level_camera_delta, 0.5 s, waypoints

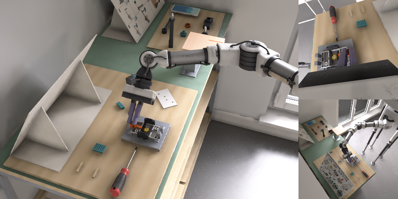R -65 928 847, -27 67 -69, -93 0 36, 8. Base. Camera 1841, 0 70 72, 100 0 0

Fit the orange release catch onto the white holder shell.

R497501501500500501492 B500500500
